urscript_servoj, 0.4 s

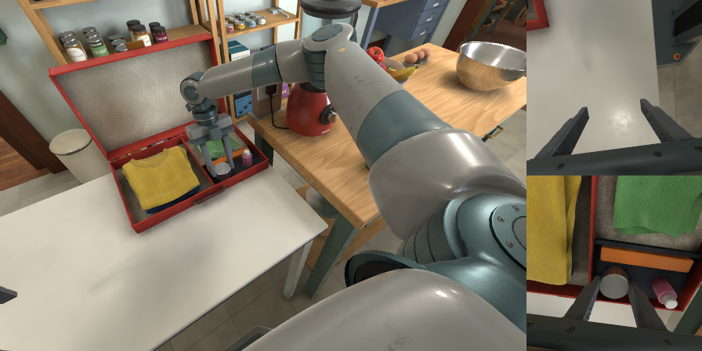R joints 91 31 -111 80 106 -80 45, 628 -218 51, -26 0 -97, 1 -100 0, 53. L joints 111 60 -119 137 89 -75 -16, 425 295 142, 0 0 -100, -100 -1 0, 100. Torso joints 704. Base. Camera 121 -42 625, 54 -36 -76, -55 -83 0
servoj([1.5943, 0.5347, -1.9417, 1.3935, 1.8502, -1.4030, 0.7823]) # right
rq_move(149) # right
servoj([1.9407, 1.0492, -2.0850, 2.3830, 1.5544, -1.3103, -0.2742]) # left
rq_move(56) # left
set_torso([0.704])
set_base([0.000, 0.000, 0.0000])

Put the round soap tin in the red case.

servoj([1.5816, 0.5288, -1.9538, 1.3832, 1.8459, -1.3839, 0.7760]) # right
rq_move(162) # right
servoj([1.9370, 1.0488, -2.0868, 2.3829, 1.5495, -1.3079, -0.2730]) # left
set_torso([0.705])
set_base([0.000, 0.000, -0.0003])
